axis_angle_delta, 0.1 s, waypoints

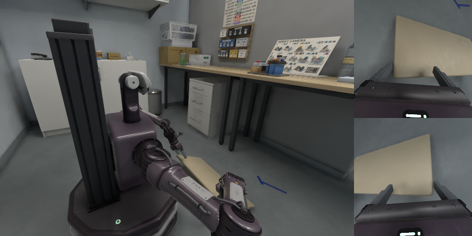R 458 -244 145, 39 30 -87, 2 -95 -32, 110. L 459 222 145, 38 -31 -87, -2 -95 33, 110. Base. Camera -93 -658 868, 46 81 -37, 87 -49 2

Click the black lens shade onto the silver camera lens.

right position: 0.0 0.3 6.1; rotation: 0.94 -0.04 0.34 0.7; gripper: 11.0
left position: 0.0 -0.2 6.1; rotation: -0.93 -0.11 -0.35 0.7
base: 0.0 0.0 0.0
